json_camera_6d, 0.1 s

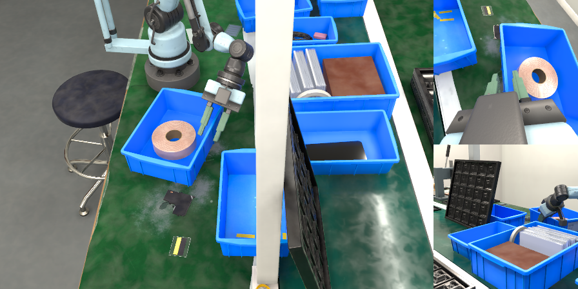R -18 -27 1223, -36 93 9, -93 -37 3, 30. Camera 927, -6 -68 -73
{"arm": {"position": [-0.018, -0.027, 1.223], "rotation": [-0.062, 0.070, -0.996, -0.929, -0.368, 0.032], "gripper": 0.030}}

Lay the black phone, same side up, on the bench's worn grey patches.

{"arm": {"position": [-0.017, -0.034, 1.213], "rotation": [-0.062, 0.071, -0.996, -0.929, -0.368, 0.032], "gripper": 0.030}}
